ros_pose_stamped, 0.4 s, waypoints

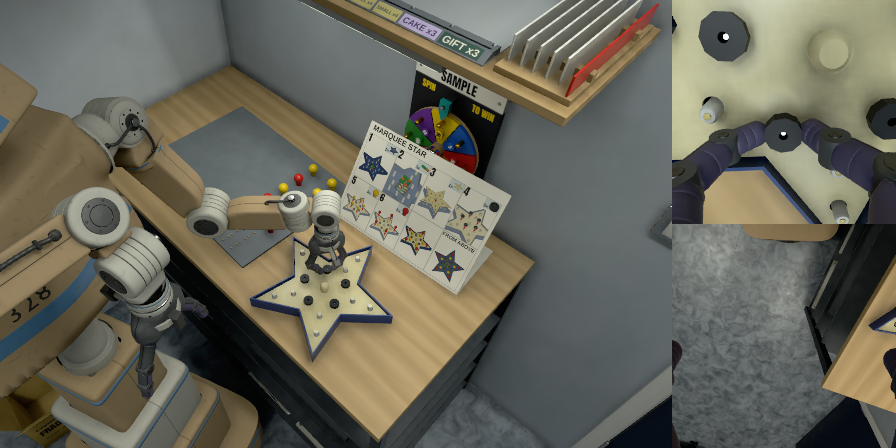R 347 -20 403, 0 0 -100, 0 100 0, 126, tips 0 -74 146, 0 74 147. L 395 443 44, 0 1 -100, -70 -71 -1, 19, tips 0 18 145, 0 -18 146. Base. Camera 718 -253 1158, -25 58 -77, 91 41 1
right_pose: {position: {x: 0.3468, y: -0.0204, z: 0.4031}, orientation: {x: 0.000, y: -1.000, z: 0.001, w: 0.001}}
right_gripper: {position: 0.1261}
right_thumb: {thumb_x: 0.0000, thumb_y: -0.0744, thumb_z: 0.1461}
right_index: {index_x: 0.0000, index_y: 0.0736, index_z: 0.1467}
left_pose: {position: {x: 0.3954, y: 0.4425, z: 0.0444}, orientation: {x: -0.925, y: 0.381, z: 0.000, w: 0.003}}
left_gripper: {position: 0.0190}
left_thumb: {thumb_x: 0.0000, thumb_y: 0.0178, thumb_z: 0.1454}
left_index: {index_x: 0.0000, index_y: -0.0178, index_z: 0.1461}
base: {forward: 0.0000, left: 0.0000, turn_left: 0.000}

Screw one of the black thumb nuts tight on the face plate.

right_pose: {position: {x: 0.3465, y: -0.0212, z: 0.4029}, orientation: {x: 0.000, y: -1.000, z: 0.001, w: 0.000}}
left_pose: {position: {x: 0.3955, y: 0.4427, z: 0.0438}, orientation: {x: -0.631, y: 0.776, z: 0.001, w: -0.001}}
left_gripper: {position: 0.0048}
left_thumb: {thumb_x: 0.0000, thumb_y: 0.0079, thumb_z: 0.1420}
left_index: {index_x: 0.0000, index_y: -0.0014, index_z: 0.1406}
base: {forward: -0.0001, left: 0.0002, turn_left: 0.000}
